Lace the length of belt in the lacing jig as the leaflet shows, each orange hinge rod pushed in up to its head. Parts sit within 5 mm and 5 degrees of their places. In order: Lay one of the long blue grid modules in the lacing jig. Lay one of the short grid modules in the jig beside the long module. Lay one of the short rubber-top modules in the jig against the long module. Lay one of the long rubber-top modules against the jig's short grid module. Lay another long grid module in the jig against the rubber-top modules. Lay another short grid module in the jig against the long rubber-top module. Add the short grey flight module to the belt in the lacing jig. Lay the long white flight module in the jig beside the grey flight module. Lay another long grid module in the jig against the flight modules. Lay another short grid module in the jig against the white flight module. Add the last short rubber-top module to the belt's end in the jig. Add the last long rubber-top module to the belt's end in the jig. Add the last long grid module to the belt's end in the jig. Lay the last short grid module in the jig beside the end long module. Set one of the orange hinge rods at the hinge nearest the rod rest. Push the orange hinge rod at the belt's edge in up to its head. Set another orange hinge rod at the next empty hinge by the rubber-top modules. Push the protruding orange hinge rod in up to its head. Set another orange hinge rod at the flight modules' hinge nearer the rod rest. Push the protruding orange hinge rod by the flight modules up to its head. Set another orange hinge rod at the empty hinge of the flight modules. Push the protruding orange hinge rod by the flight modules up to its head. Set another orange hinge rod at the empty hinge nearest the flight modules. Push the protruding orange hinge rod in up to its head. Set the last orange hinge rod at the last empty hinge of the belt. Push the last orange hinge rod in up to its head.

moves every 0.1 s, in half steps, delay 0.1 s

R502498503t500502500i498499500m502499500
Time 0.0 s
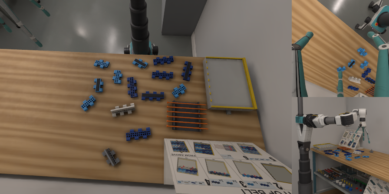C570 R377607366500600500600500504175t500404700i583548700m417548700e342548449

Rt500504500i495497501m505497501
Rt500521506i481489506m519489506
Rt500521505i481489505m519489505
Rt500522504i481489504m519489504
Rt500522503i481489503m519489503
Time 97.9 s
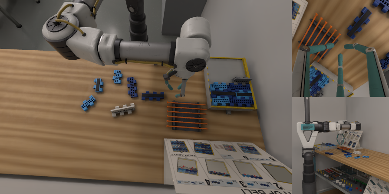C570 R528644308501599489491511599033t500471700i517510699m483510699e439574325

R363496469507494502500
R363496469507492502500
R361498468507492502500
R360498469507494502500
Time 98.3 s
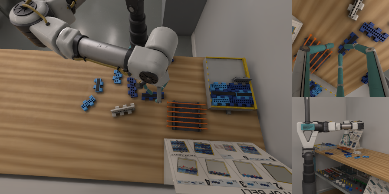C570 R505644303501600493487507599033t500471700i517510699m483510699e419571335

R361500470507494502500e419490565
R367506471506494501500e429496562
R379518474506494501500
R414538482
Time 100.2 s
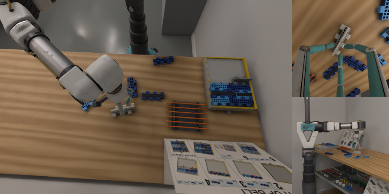C570 R470653295500600499482501598033t500471700i517510699m483510699e400568351

R500540503e507512492
R500538503
R502536503
R501534504
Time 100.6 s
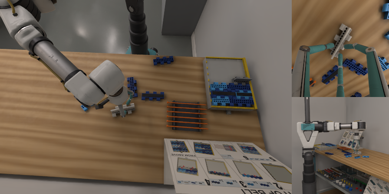C570 R469659295500600499482501598033t500471700i517510699m483510699e400569350

R501534502
R500532503
R500520503
R500508503
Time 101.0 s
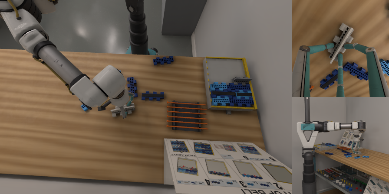C570 R470666295500600499482501598033t500471700i517510699m483510699e401569349

hold
hold
Rt500503500i498499500m502499500
R500498503t500505500i496498500m504498500
Rt500505500m504498500
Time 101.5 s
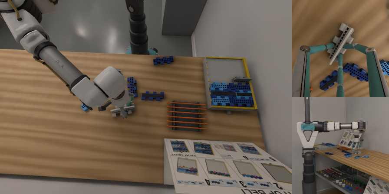C570 R470666295500600499482501598030t500473700i516509699m484509699e401569349

Rt500501500i496497500m504498500
Rt500504499i496497499m504498499
R500494503t500508497i490494496m509494496
R501472502t500513496i485491494m515491494
R502444503i484491494m515491494e498498504
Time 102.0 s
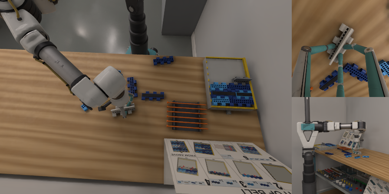C570 R469666295500600499482501598024t500476699i514508700m486508699e401569349

R512410506t500512497i485491494e498496504
R527390512e505496496
R558390518500498500500e521500478
R585408527e542504459
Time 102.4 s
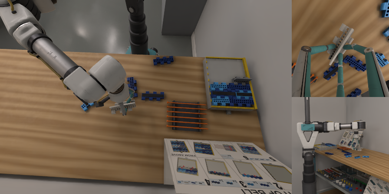C570 R472651295500600499482501598024t500477699i514508699m487508699e400568350

R612442534e560508444
R625468538e578512435
R632486540
R635494541500502500500
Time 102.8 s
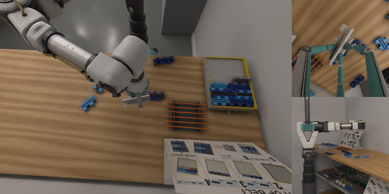C570 R491642301500600499481501598024t500477699i514508699m487508699e409569342

R636496542
R635498543500504500500
R633498542502504499500
R633498542502506499500
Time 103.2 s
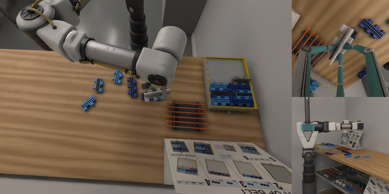C570 R514642307499600499482501598024t500477699i514508699m487508699e426572331

R633496542499508498500
R633496542499508498500
R633496542499510498500e627512473
R633496542499512498500
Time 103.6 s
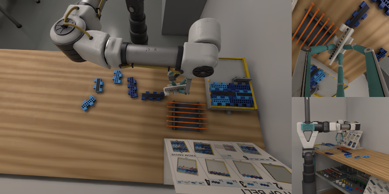C570 R538642314500600499487501599024t500477699i514508699m487508699e447576323

R633496542500512500500
R633496542499512498500
R633498542499512498500
R633496542499512498500
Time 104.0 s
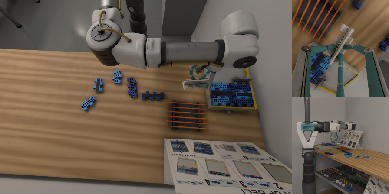C570 R558642319499600499493501600024t500477699i514508699m487508699e470577320

R632496543499512498500
R631498542499512498500
R626506540499512498500
R617516537500512497500
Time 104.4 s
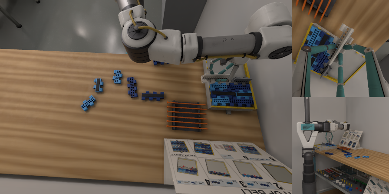C570 R584642327500600499501501600024t500477699i514508699m487508699e493578323

R581536527
R542548515499504498500
R511540507
hold
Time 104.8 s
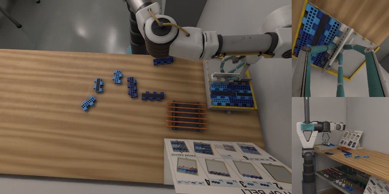C570 R598649330500600499506501600024t500477699i514508699m487508699e508581328

hold
R500498503t500511497i484490493
hold
R500498503498502501500t500510498i486491494m513492495
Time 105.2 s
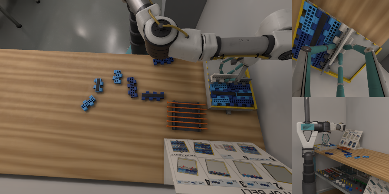C570 R598650330500600499506501600023t500476699i513508699m487508699e508582328

R499502508487500503500t500508499i489493496m511494496e508492504
R499508511473500504500t500507499i491494496m510495496
R501512517463500504500t500506499i492495497m509496497
R502514516458500502500i492495497m507496497
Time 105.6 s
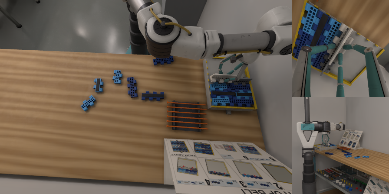C570 R598651331498599490506510599024t500476700i514508699m487508699e510581329

R503514513467500503500t500505499i492496497m506496498
R502512509478500502500i493496497
R504508505
R507504502t500504499i494496498m506497498
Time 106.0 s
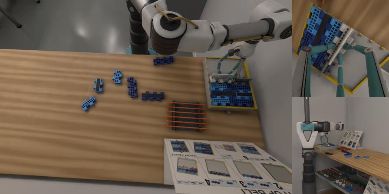C570 R598654331497596473506527596025t500475700i514508699m486508699e514580331

R504506499
R500508497
Rm505497499
hold
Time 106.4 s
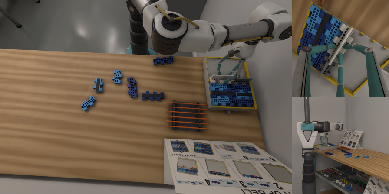C570 R599655331497596472506529596025t500475700i515508699m487508699e515580331

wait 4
R497498502
Rm504496498
hold
Ri494496498
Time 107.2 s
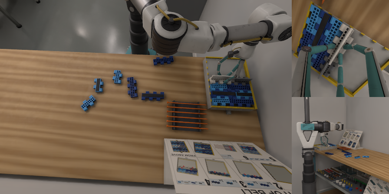C570 R599656330497596472506528596025t500475700i514508699m486508699e514581331

Rm505497498
hold
Rt500497500i502501500m497501500
Rt500498500
R500498503497500500500t500498499m497501500
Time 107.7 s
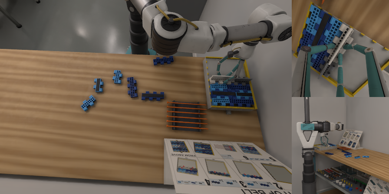C570 R599656330497596472506528596028t500473700i515508699m485508699e514581331

Rt500498500i501501500m499501500
Ri501501500
R498496501500500500500
hold
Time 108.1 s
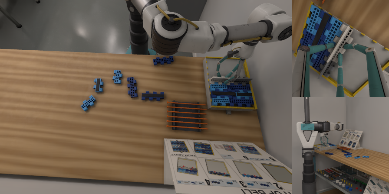C570 R599656330497596471506529595032t500471700i517510699m483509699e514581331

hold
R498498504
hold
hold
Rm500501501
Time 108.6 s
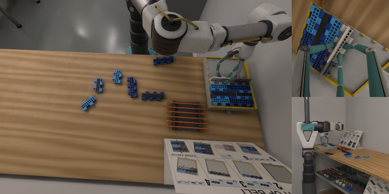C570 R599656330497596471506529595032t500471700i517510699m483509699e514581331

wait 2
R500474503
R497448502
R482420507502498499500
R462408513504496499500
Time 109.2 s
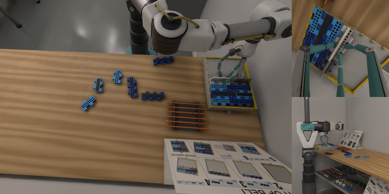C570 R599651330497596471506529595033t500471700i517510699m483510700e514579331

R429426523507492499500
R403450529510488500500
R382478535513486500500
R375490536516484500500e382500464
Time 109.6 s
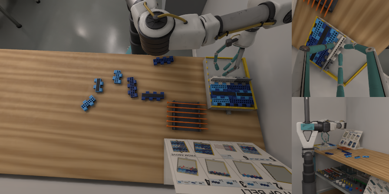C570 R587640334499597475501525597033t500471700i517510699m483510700e505575327

R373496537515484503500
R375498539515484503500
R376498540515486503500
R375498539515486503500
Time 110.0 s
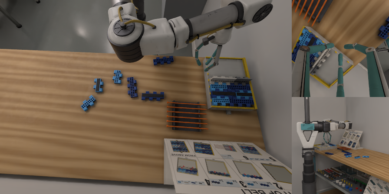C570 R568640340501598482492518598033t500471700i517510699m483510700e484575321

R375496539515486503500
R376496537515484503500
R378498539515484503500
R382498538514484504500
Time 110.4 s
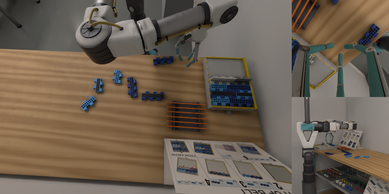C570 R546640347501600491484509598033t500471700i517510699m483510700e464575320

R398498533512488503500
R420498525510490502500
R454496516
R479498509
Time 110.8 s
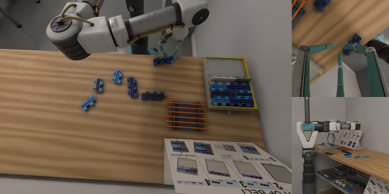C570 R527640353501600499475501597033t500471700i517510699m483510700e445574323

hold
R500498503
hold
B500501499
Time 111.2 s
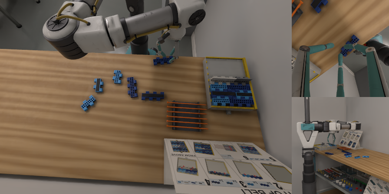C570 R526640354500600500474500597033t500471700i517510699m483510700e443574324

B502509492
B506523480
B511539468
B513549460
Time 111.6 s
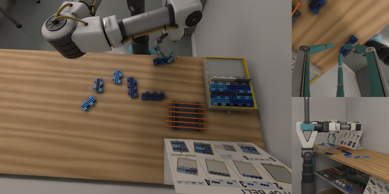C570 R524640355500600500478500598033t500471700i517510699m483510700e442574328

B513551458
B512545462
B509531472
B504514486
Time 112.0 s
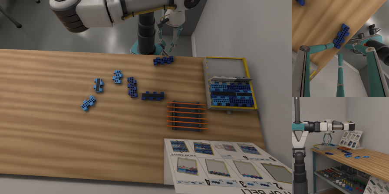C570 R527639371500600499489501599033t500471700i517510699m483510700e441574349

hold
hold
hold
hold
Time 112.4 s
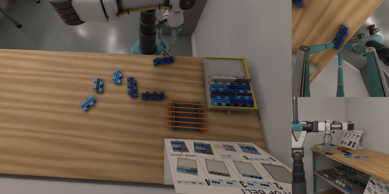C570 R525640369500600500491500600033t500471700i517510699m483510700e437574355

hold
hold
hold
hold
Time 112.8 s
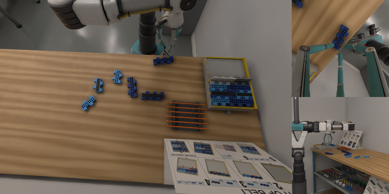C570 R526640369500600500491500600033t500471700i517510699m483510700e439574354

hold
hold
R500514503
R501532502
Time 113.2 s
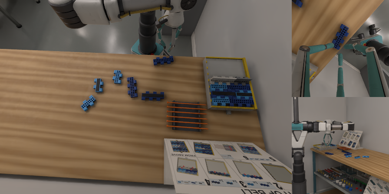C570 R526640370500600500491500600033t500471700i517510699m483510700e439574354

R501554502
R501564502
R500562503
R500550503
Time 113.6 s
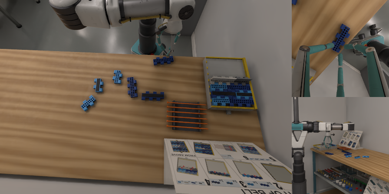C570 R526649369500600500491500600033t500471700i517510699m483510700e439575354

R498530504
hold
hold
hold
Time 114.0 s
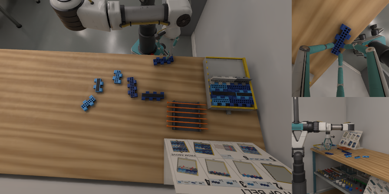C570 R526655369500600500491500600033t500471700i517510699m483510700e439576354

hold
hold
R502496503
hold
hold
R501496504
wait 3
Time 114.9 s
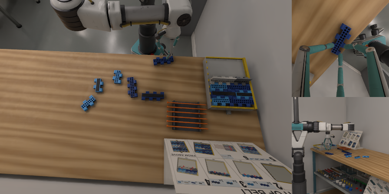C570 R526654369500600500491500600033t500471700i517510699m483510700e439576354

R498516504
R497534505
R495548504
R495548504497500500500
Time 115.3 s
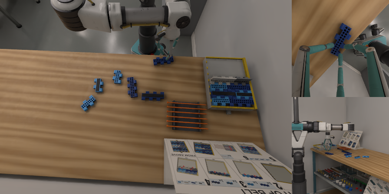C570 R526658370500600500491500600033t500471700i517510699m483510700e439576354

R498542504
R498534504
R500520503
hold
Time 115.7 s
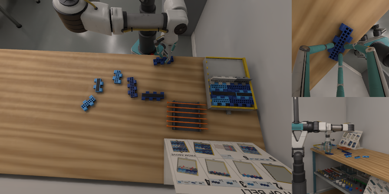C570 R526665370500600499491501600033t500471700i517510699m483510700e440578354

hold
hold
R500500503t500503500i498499500m503498500
Rt500505500i496498500m505497500
Rt500505500m505497500
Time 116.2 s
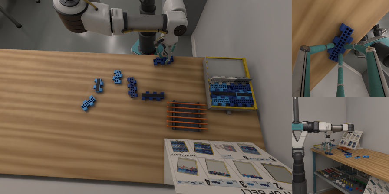C570 R525666370500600499491501600029t500473700i516509699m485509700e440578354

Rt500501500i501500500m501499499
Rt500505498i494497498m507496497
R500494503t500509497i488493496m513492495
R500472503t500513496i483491493m517490493
R502444503500498500500i484491494
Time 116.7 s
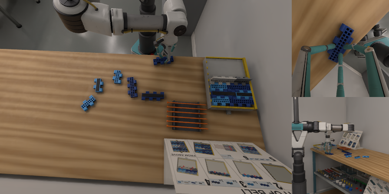C570 R525666370500600499491501600025t500476699i514508699m487508699e440578354

R510412500500490500500
R520394497500480500500
R534400491500466500500
R542422489500458500500
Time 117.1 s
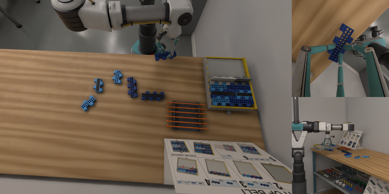C570 R528652369501600499484501599023t500476699i514508699m487508699e440576354

R547448485500454500500
R547464485500452500500
R549476484498452501500e543498483
R547484485498452501500
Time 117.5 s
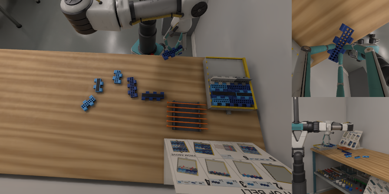C570 R536643366501600499458501591023t500476699i514508699m487508699e447576351

R548490487498454501500
R548494487500452500500
R548494487499452498500
R549496484499452498500
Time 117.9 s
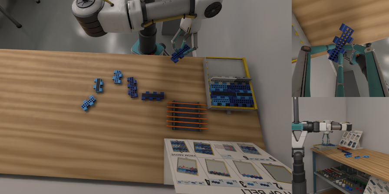C570 R544642363500600499434501575023t500476699i514508699m487508699e456576348

R549496484499454498500
R549498484499454498500
R547498485499452498500
R548498487499452498500
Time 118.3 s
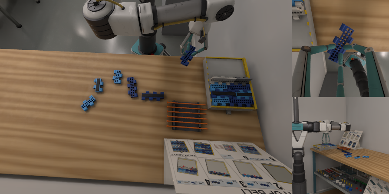C570 R553641360501600500415501553023t500476699i514508699m487508699e464577346

R548496487500452500500
R548496487500452500500
R547496485499452498500
R547498485497452500500e542496498
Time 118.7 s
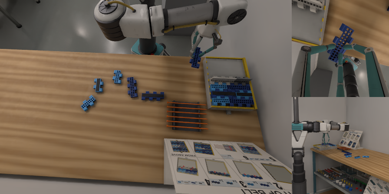C570 R561641357501600500404501527023t500476699i514508699m487508699e472578345

R547498485497454500500
R550498486497452500500
R550496486499452498500
R547496485500452500500
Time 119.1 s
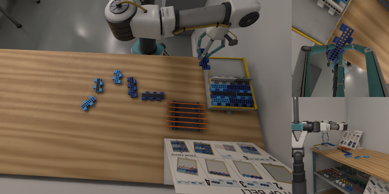C570 R568642354501600500400501502023t500476699i514508699m487508699e480578345

R547496485500454500500t500511498i484492494m516491494
R547498485500452500500
R549498484499452498500
R547498485499452498500
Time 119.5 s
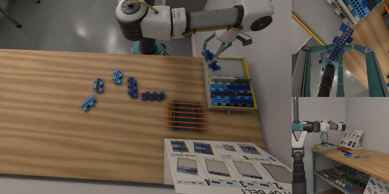C570 R578642351501600501405501470023t500476699i514508699m487508699e488578345

R548496487499452498500
R547496485499452498500
R548496487499452498500
R549496484499454498500
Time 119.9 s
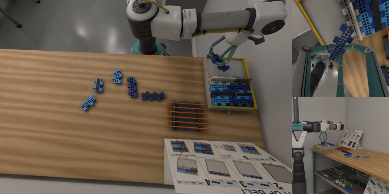C570 R585642348501600501415501447023t500476699i514508699m487508699e496578346

R549496484497454500500
R549496484497452500500
R548496487497452500500
R548498487500452500500
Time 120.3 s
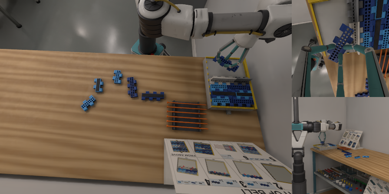C570 R595641344501600500436501423023t500476699i514508699m487508699e504578347

R548498487500452500500
R547498485500452500500
R547496485499452498500
R547498485499452498500
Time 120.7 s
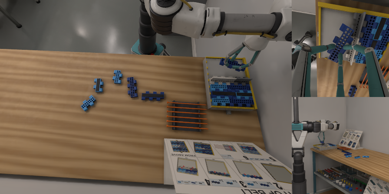C570 R603642341500600501460501408023t500476699i514508699m487508699e513577350

R547504485499452498500
R546516487499454498500
R534534491497466500500
R520550497497480500500
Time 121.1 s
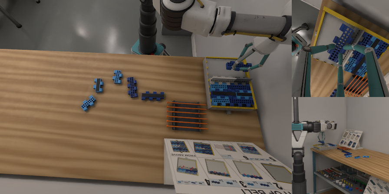C570 R612643338501600501487501401023t500476699i514508699m487508699e522577354

R507540499
hold
hold
hold
